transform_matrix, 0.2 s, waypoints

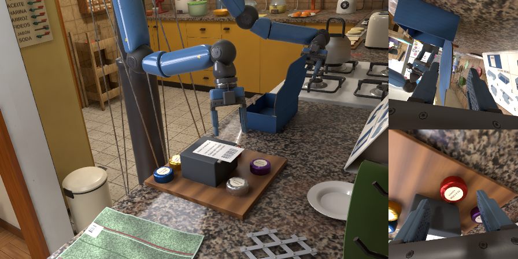R 470 -267 89, 19 -24 -95, 78 63 0, 72. L 544 225 127, 6 -92 -39, 99 12 -12, 44. Base. Camera 921 -1085 542, -52 74 -43, 83 55 -8
right matrix: -0.596 0.780 0.192 0.470 0.741 0.626 -0.242 -0.267 -0.309 -0.002 -0.951 0.089; gripper: 0.072
left matrix: -0.151 0.986 0.064 0.544 0.376 0.117 -0.919 0.225 -0.914 -0.115 -0.389 0.127; gripper: 0.044
base: 0.000 0.000 0.000

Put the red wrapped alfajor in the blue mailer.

right matrix: -0.595 0.780 0.193 0.476 0.742 0.626 -0.242 -0.276 -0.309 -0.001 -0.951 0.060; gripper: 0.069
